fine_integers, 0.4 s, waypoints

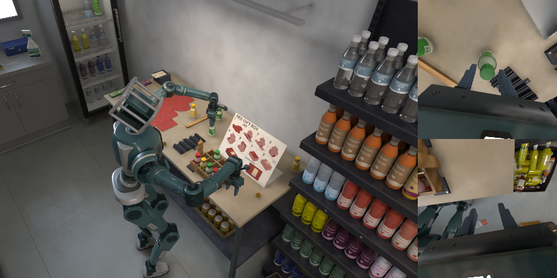R 440 -358 1023, 0 0 -100, 40 -92 0, 48. L 591 297 962, 0 0 -100, -64 -77 0, 48. Base. Camera -105 -1332 2331, 29 70 -65, 93 -36 3
44005,-35798,102325,-30749,-6425,16,4757,59082,29650,96231,29566,-10608,-71,4809,0,0,0

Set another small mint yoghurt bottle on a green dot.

43995,-35731,102273,-30749,-6425,22,4757,59155,29686,96014,29542,-10582,-39,2609,3,-13,5
